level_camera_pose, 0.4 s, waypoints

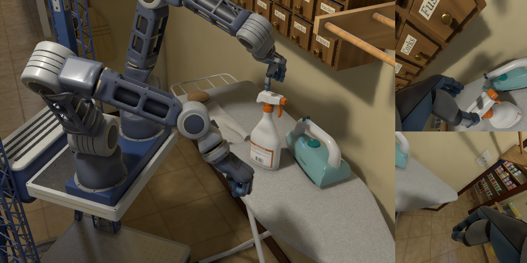R 84 726 787, 0 100 0, 92 0 -39, 0, tips 11 33 104, 16 41 105, 5 36 60, -8 34 54. L 213 644 1171, 0 100 0, -63 0 -78, 55, tips 12 -6 105, 17 -73 105, 3 -74 105, -11 -74 102. Camera 1825, -1 57 82, 100 2 0
R521681447500600500592500461000t500500500i500500500m500500500r500500500 L553661543500600500437500422055t500500500i500500500m500500500r500500500

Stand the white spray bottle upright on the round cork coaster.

Rt501504499i500501500 L551667542500600499429499430043t501489500i500507500m500506500r500506500
